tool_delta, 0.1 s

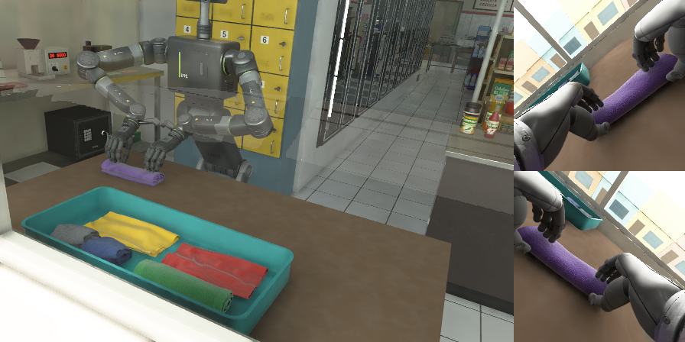R -481 621 1517, -5 94 -35, -23 -35 -91, 34, tips 15 23 124, 21 71 125, 4 71 125, -12 72 122, -27 74 109. L -343 620 1461, -22 93 -28, 49 35 80, 34, tips 15 -22 124, 21 -71 125, 4 -71 125, -13 -72 122, -27 -73 109. Base. Camera 1463, 3 38 92, 100 -9 0

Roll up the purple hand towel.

R499500503500500500500t500500500i500500500m500500500r500499500l500500499 L500500503500500500501t500501500i500499500m500499500r500501500l499500500
